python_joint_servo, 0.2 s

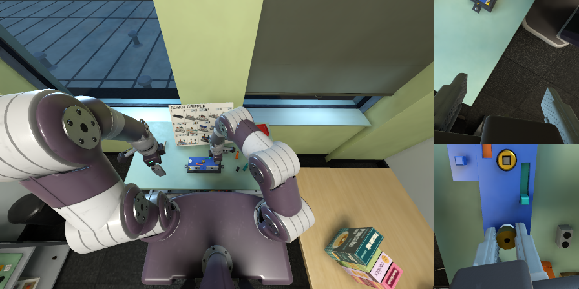R joints -29 45 39 77 1 19 -71, 408 4 106, 0 0 -100, 99 17 0, 23. L joints 14 -7 20 135 0 33 -85, 275 245 349, 0 0 -100, -94 -33 0, 94. Torso joints 834. Base. Head 0 58. Camera 11 1 916, 53 0 -85, 0 -100 0
right.servo_j([-0.504, 0.782, 0.674, 1.347, 0.009, 0.337, -1.245])
right.gripper.move(0.023)
left.servo_j([0.253, -0.129, 0.345, 2.360, -0.002, 0.569, -1.481])
left.gripper.move(0.094)
torso.move(0.834)
base.move(0.000, 0.000, 0.000)
head.move(0.001, 1.007)

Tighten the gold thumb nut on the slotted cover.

right.servo_j([-0.504, 0.788, 0.670, 1.344, 0.007, 0.338, -0.737])
right.gripper.move(0.000)
left.servo_j([0.253, -0.127, 0.345, 2.359, -0.002, 0.569, -1.481])
